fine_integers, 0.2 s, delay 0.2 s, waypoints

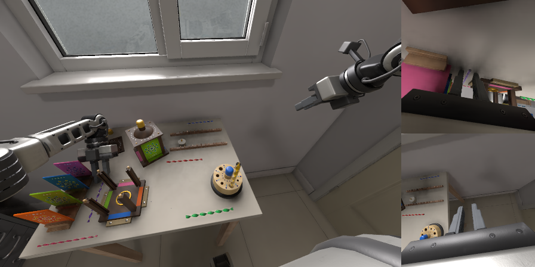R 389 -421 254, 57 -1 -82, -2 -100 0, 18. L 451 267 15, -67 5 -74, -8 -100 0, 21. Base. Camera 120 -21 473, 71 -18 -68, -25 -97 0
38928,-42069,25441,29879,-251,9419,1825,45065,26738,1524,-29020,1116,11268,2121,0,0,0

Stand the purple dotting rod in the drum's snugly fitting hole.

38969,-42052,25451,29938,-359,9294,1825,45086,26788,1828,-29052,1133,11223,23,0,-1,-1
